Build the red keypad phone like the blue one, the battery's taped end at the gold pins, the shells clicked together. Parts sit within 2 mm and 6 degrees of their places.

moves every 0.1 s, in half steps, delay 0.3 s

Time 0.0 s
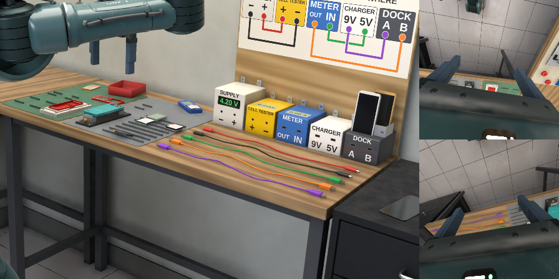C519 R447586621500600501423500563110e490540558 L360588660500600500423499564110e288516656

hold
B503501495
B512504484
B525508468
B536512453
B545514442
B551515435
B553516432
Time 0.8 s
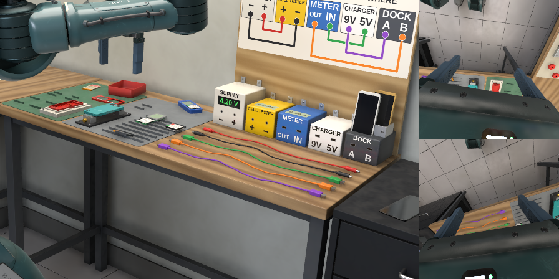C519 R454586622501600501427500568110e492540557 L370588667500600501428499569110e295516665

B552516432
B548514437
B542512446
B532510458
B520507473
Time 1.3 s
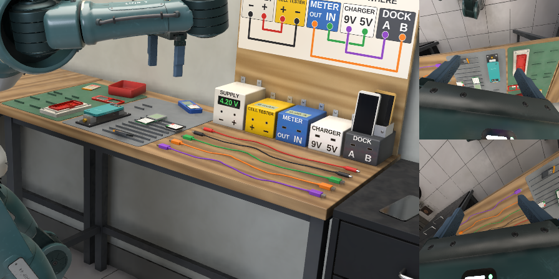C519 R481586625501600500446500584110e501540552 L411588689500600500447499585110e336516704

B508503488
hold
hold
hold
hold
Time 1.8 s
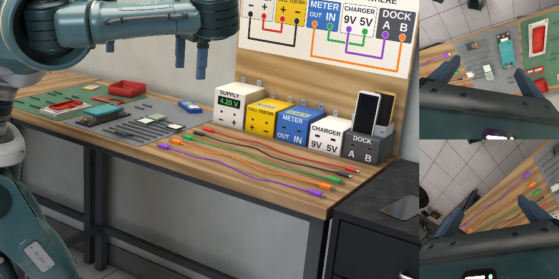C519 R494586623500600500456500590110e506540549 L431588695500600500457499590110e363516722

hold
hold
R507500482500506500500
R515500461500514500500
R526500435500522500500
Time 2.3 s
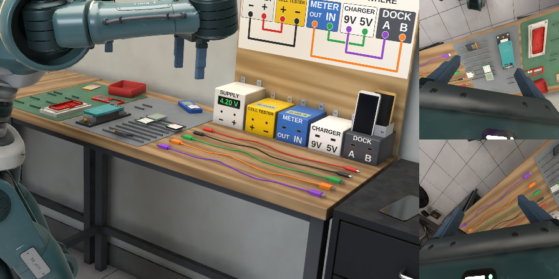C519 R493586623501600500456500590110e505540548 L430588695500600501457499590110e363516721

R534500416500528500500
R539500400500534500500
R543500389498538501500
R545500385498538501500
R545500385500538500500e449506400
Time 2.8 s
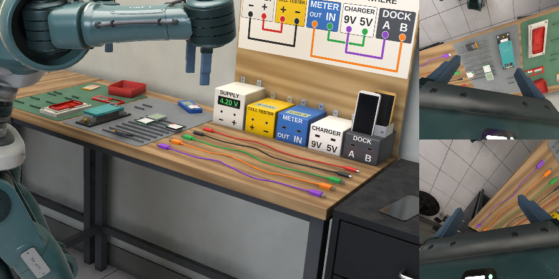C519 R499586607501600501474500597110e504542535 L430588695500600500457500590110e363516722

R547500386500540500500
R547500386498540501500
R545500385498540501500
R545500385497540500500
R545500388497538500500
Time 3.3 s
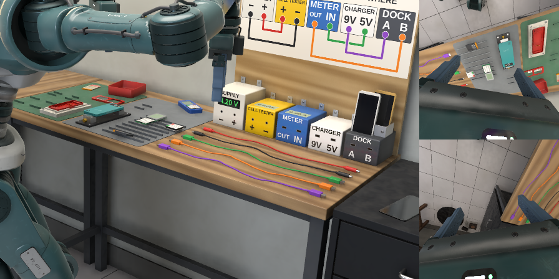C519 R512586575500600501511499599110e491545506 L430588695500600500457500590110e363516722

R545500388500538500500
R541500398500534500500
R534500413499530498500
R525500438497522500500
R517500459498514501500
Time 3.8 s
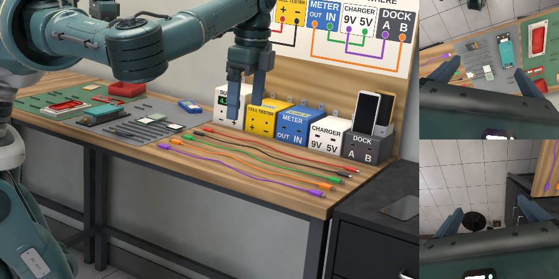C519 R524586544500600501547499588110e476549490 L430588695500600501457500590110e363516722

R510502480
R502502493499502498500
R500500500
hold
hold
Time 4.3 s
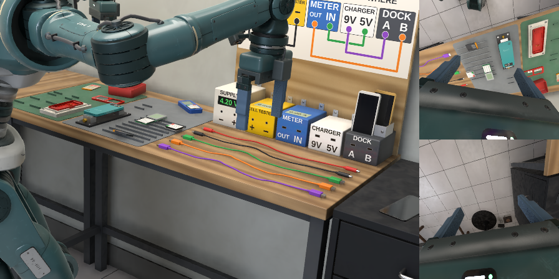C519 R530586531499600500559500581110e472550487 L430588695500600501457499590110e363516722

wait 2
L500500503500496500500
L498500507499490498500
L497500510498484497500
L494500512498478497500
L494502515495470496500e476514501
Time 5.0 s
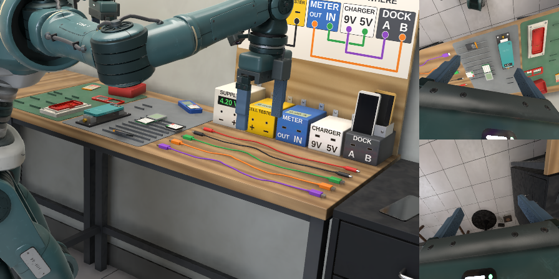C519 R530586531500600500559500580110e471550487 L430588695500600500455500589110e363516722

L492504516494464495500e470520500
L493506518494460495500e467530503
L492508516489456496500e470538503
L495510514486452495500
L497512510486450495500
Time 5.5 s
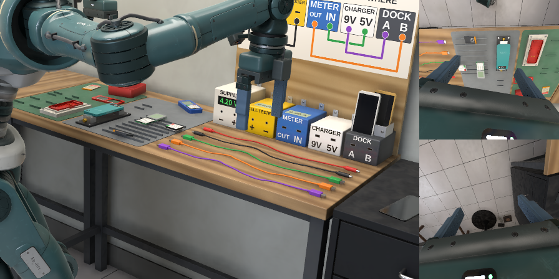C519 R530586531500600500559500580110e471549487 L429589699505600496433506574110e356520722

L501516504483450498500e478554507
L505520496479448499500e483564508
L510522490477448500500e492570509
L515522483476450501500e500574510
L522522476475452504500
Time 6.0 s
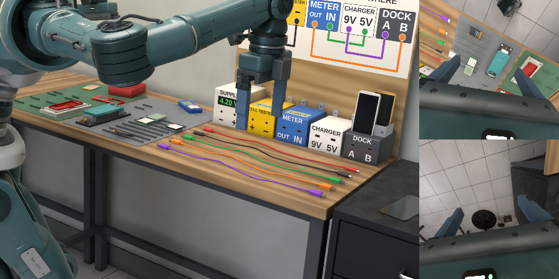C519 R530586531500600500559500580110e471549487 L428592701512598486407517534110e348533724

L530522467475454507500e524568515
L534522459474458509500e540570512
L540518454477464513500e547564515
L541514448478466514500e560550512
L540512444482470516500e566542510
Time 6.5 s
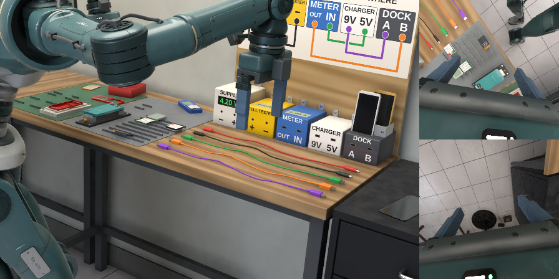C519 R530586531500600500559500580110e471549487 L434598694519594470402515485110e349553726

L539508442486474518500e574534509
L538506441492476519500e583520507
L535504443497478520500e585504506
L531502446503480520500e588496503
L526502452507480520500e581488501
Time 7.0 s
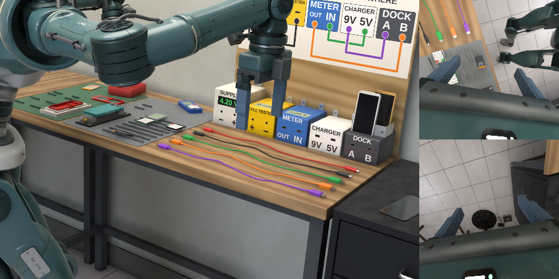C519 R530586531500600500559500580110e471549487 L445602680515591460410496457110e367567730

L521504459511480517500e578476496
L517504467514482515500e569470495
L517502472518482514500e570466492
L514502479519482511500e561466488
L512502486519482508500e553462487
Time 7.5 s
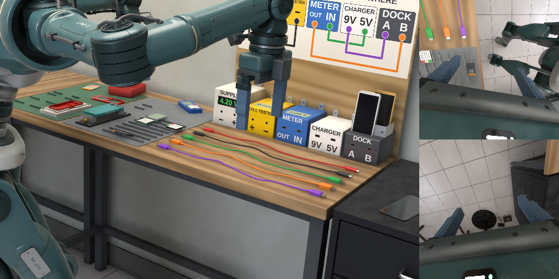C519 R530586531500600500559500580110e471549487 L453603666505595468422484439110e390565730

L507504492520484507500e547462486
Re501502502 L508502497521486504500e540464487
L507500500517488502500e533468487
L506500501514488502500e526470488
L504500502511490501500
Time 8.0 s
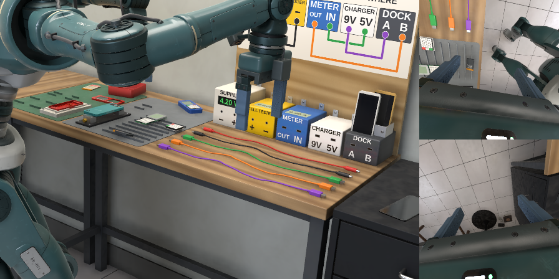C519 R530586531500600500559500580110e471549487 L456604662500599488434491425110e406555727

L502500503508494501500e514482492
L501500502506496501500
hold
hold
hold
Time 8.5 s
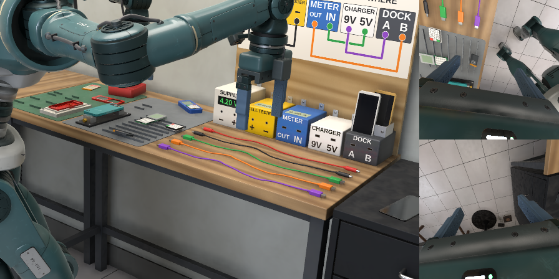C519 R530586532500600500559500580110e471550487 L457603663500600499442499419110e412548724

L497514510500500500460
L495534519502500499460
L491554532502500499460
L489570541500500500460
L486584548499500498461
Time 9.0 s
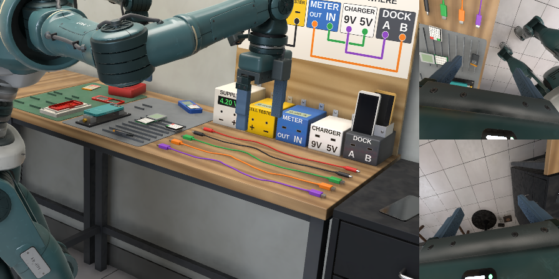C519 R530586531500600500559500580110e471549487 L457606664500600500442500418100e412548724

L486592551
L486586544
L489574531e478522504
R500500500 L495556516
L499538508
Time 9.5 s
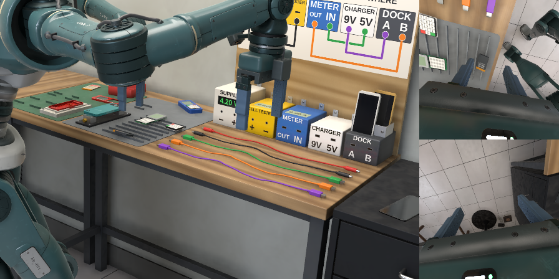C519 R530586531500600500559500580110e471549487 L453628676500600500442500418055e402557728

L500518503
hold
L500500500
hold
L500500500500502500520
